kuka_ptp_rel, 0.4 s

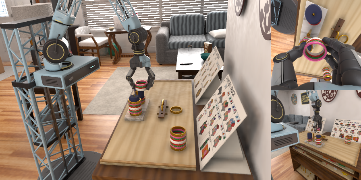R joints -37 23 -23 133 20 27 -31, 507 132 190, 1 0 -100, 88 48 1, 66, tips 0 -46 175, 30 29 178, 0 43 178, -30 31 178. Torso joints 574. Base. Camera 1045 -1046 723, -41 82 -40, 91 41 -7

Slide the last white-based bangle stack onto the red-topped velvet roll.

PTP_REL {A1 -10.33, A2 -1.00, A3 -0.68, A4 2.17, A5 0.09, A6 -0.91, A7 8.87}
GRIP(51.3)
